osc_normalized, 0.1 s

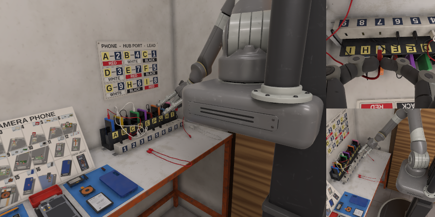R 584 -315 954, 60 1 -80, 6 100 6, 1, tips 0 -15 158, 30 126 155, 0 9 160, -30 125 157. Base. Camera -153 535 1267, 68 -68 -27, -72 -70 -4

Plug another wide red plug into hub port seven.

[0.000, 0.000, 0.000, 0.000, 0.000, 0.000, 1.00, 0.000, 0.000, 0.000, 0.000, 0.000, 0.000, 0.000, 0.000, 0.000, 0.000, 0.000, 0.000, 0.000, 0.000, 0.000]
